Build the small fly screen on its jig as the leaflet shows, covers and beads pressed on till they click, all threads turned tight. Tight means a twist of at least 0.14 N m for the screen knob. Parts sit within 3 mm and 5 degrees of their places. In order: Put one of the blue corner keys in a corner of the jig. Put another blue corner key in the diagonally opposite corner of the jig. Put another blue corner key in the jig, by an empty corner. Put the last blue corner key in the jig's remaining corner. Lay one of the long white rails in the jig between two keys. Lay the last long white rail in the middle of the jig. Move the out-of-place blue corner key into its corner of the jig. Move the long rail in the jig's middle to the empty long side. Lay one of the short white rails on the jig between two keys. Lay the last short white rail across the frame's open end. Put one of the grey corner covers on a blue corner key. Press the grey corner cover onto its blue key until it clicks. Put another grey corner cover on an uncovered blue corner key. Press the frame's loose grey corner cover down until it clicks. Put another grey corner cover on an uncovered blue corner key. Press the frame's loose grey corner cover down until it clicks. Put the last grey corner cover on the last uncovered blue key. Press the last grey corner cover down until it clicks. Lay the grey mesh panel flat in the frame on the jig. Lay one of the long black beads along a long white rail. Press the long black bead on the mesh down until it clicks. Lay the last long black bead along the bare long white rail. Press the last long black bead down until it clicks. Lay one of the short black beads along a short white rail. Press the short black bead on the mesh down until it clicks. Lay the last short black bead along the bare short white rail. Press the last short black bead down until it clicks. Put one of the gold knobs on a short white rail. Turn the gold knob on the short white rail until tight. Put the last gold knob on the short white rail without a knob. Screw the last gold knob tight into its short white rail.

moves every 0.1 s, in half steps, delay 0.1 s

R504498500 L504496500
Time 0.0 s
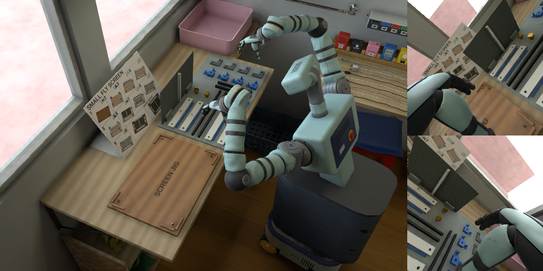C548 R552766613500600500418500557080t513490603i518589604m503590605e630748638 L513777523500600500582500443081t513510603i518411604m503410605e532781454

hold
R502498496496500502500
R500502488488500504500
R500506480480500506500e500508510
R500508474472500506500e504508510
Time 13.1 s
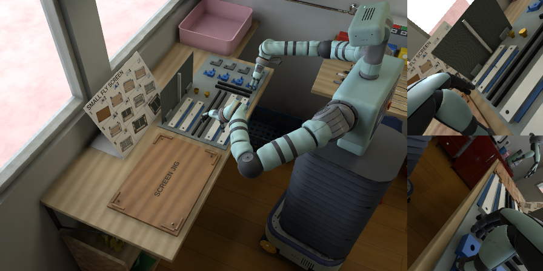C548 R568836640491599505450500413045t513510604i518569606m503569605e649778639 L512811546492599506581511443081t513510603i518411604m503410605e542764455

hold
Rt500506500i500495500m500495500
hold
Ri500495500m500495500
R502496500498500500500t500504500i500494500m500495500
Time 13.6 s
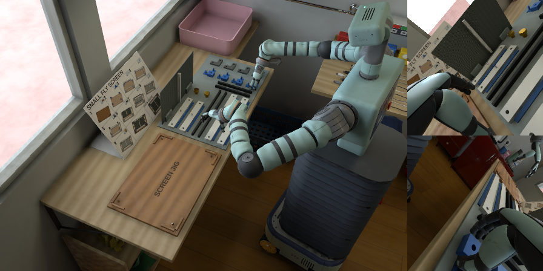C548 R568837640491599505450500413038t513514604i518565606m504565605e649778639 L512811546492599506581511443081t513510603i518411604m503410605e542764455

Rt500504500i500494500m500495500
Ri500494500m500495500
Rt500499500i500494500m500501500
Rt500503499i500497499m500499499
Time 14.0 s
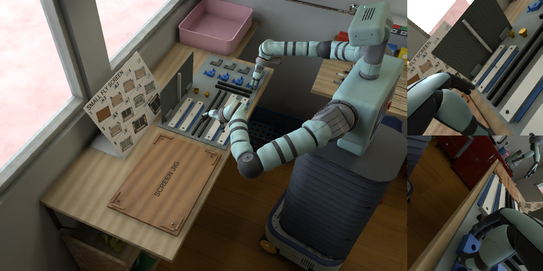C548 R568836640491599505450499413030t513517605i518560606m504561605e649778639 L511811546492599506581511443081t513510603i518411604m503410605e542764455

Rt501512498i500493498m500497499
Rt502521495i499490496m500494498
R502484498t502521494i499488496m500494498
R502460496t501521494i499486496m500493498
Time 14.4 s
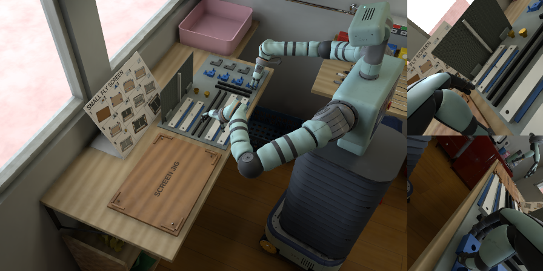C548 R568836640491599505450499413028t513518604i518558605m503560605e649778639 L512811546492599506581511443081t513510603i518411604m503410605e542764455

R504444478500502500500
R508440450500506500500
R510452424500506500500i500486496
R512474406500506500500
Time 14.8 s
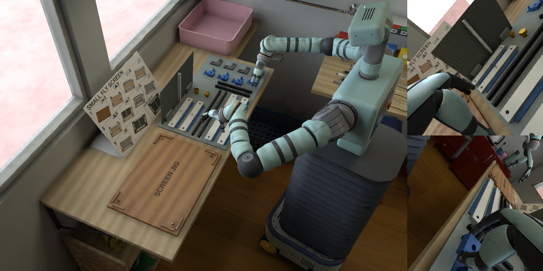C548 R568826635491599505448500415027t513519604i517558605m503559605e653775642 L511811546492599506581510443081t513510603i518411604m503410605e542764455

R510490396498506500500
R510496396498506500500
R510498396498506500500
R510500396498506500500
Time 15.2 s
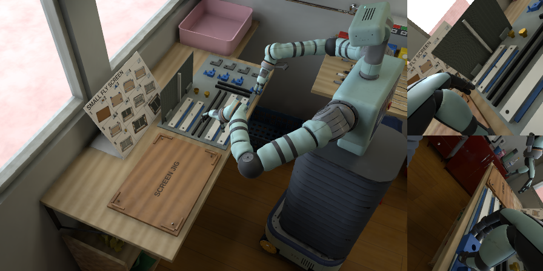C548 R570823613491599506444500417027t513519604i518558605m503559605e656777642 L512811546492599506581510443081t513510603i518411604m503410605e542764455

R512500396500506500500
R512498396500508500500
R510498396498508500500
R510498398498506500500
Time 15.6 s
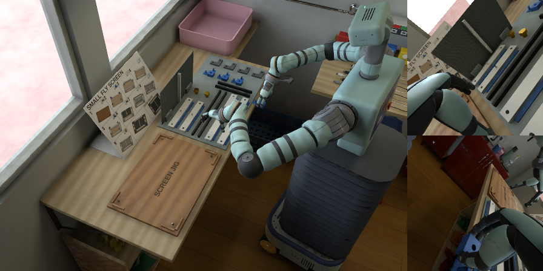C548 R572824590492599507439501420027t513519604i518558605m503559605e653781639 L511811546492599506581510443081t513510603i518411604m503410605e542764455

R512498400500506500500
R512498404500506500500e472532456
R510498416498504502500
R508498432498504502500
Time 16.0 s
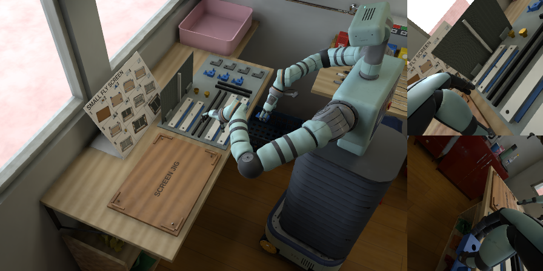C548 R574824568492599507435500424027t513519604i518558605m503559605e646787631 L511811546492599506581510443081t513510603i518411604m503410605e542764455

R506498452500504500500
R504498480
hold
R504498502
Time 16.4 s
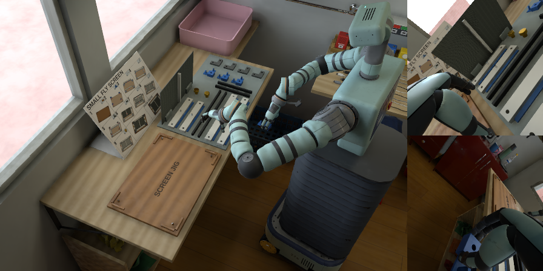C548 R574824558492599507434500425027t513519604i518558605m503559605e643790625 L511811546492599506581511443081t513510603i518411604m503410605e542764455

hold
L504496500
hold
B501504501
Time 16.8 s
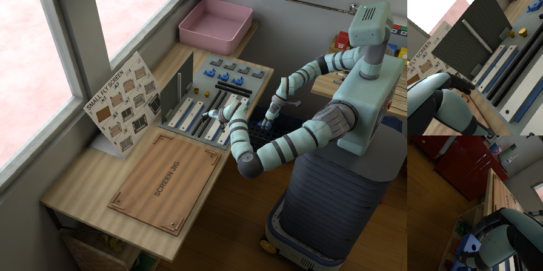C548 R575824558492599507434500425027t513519604i518558605m503559605e643790625 L512811546492599506581511443081t513510603i518411604m503410605e542764455

B503510502
B504518503
B506526505
B508533506
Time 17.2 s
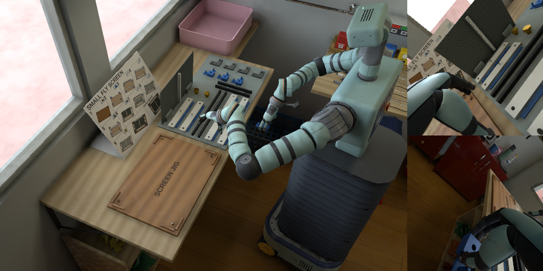C548 R571824554492599506434499425027t513519604i518558605m503559605e639790622 L508810542491599506582511443081t513510603i518411604m503410605e539764452

B509539507
B510545508
B512550509
B513555510
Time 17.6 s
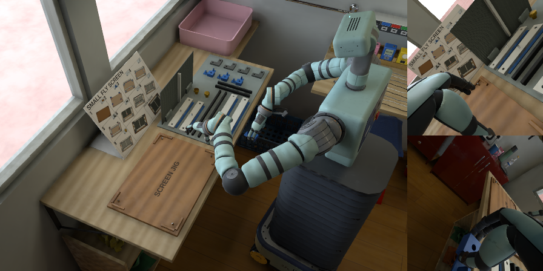C548 R556824539492599506436500423027t513519604i518558605m503559605e624790610 L493810525491599506583511445081t513510603i518411604m503410605e528764438

B513559512
B514563512
B515566512
B516568513
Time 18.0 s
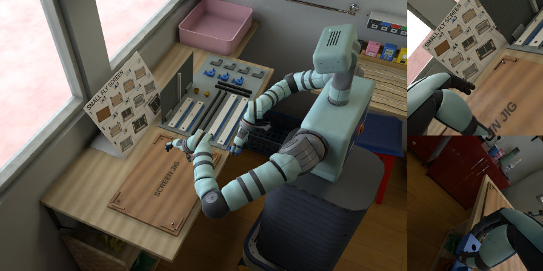C548 R535824517492599506439500421027t513519604i518558605m503559605e602790591 L473811501491599506585511448081t513510603i518411604m503410605e511764416

B516568513
B516568513
B515568513
B515567512
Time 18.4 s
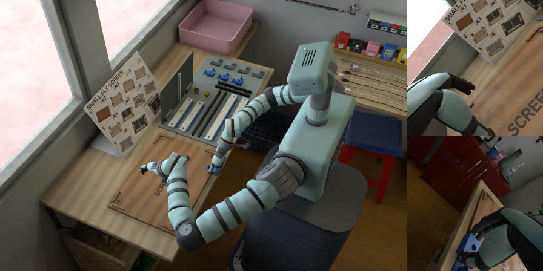C548 R515824495492599506441500419027t513519604i518558605m503559605e576790568 L453811476491599506587510451081t513510603i518411604m503410605e493764389

B515565512
B514561512
B513558511
B513553510
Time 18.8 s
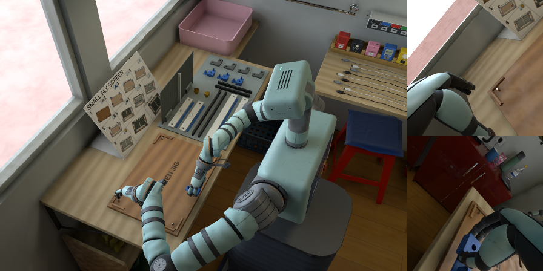C548 R492824466491599506445500417027t513519604i518558605m503559605e553790545 L431811445491599505589510455081t513510603i518411604m503410605e476764363

B512548509
B510542508
B508536506
B507529505
